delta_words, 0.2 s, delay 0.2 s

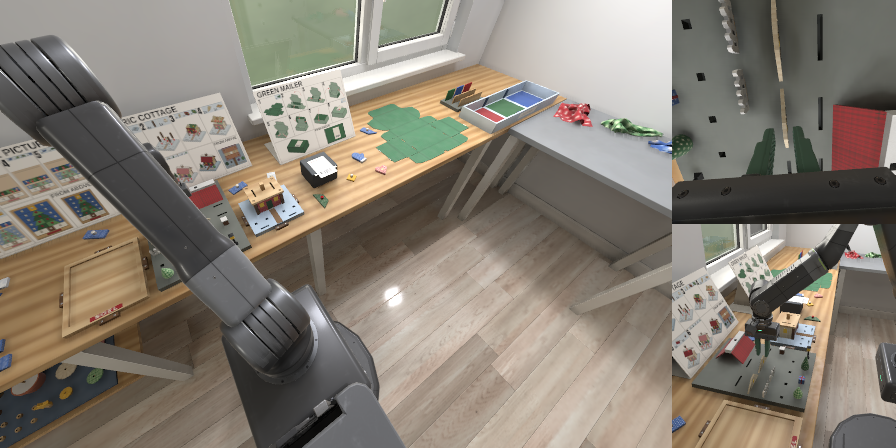R -501 628 516, 0 100 0, -55 1 84, 20. Base. Camera 706, 0 80 60, 100 0 0

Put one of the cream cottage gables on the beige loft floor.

R right 1 away 2 tipaway 0
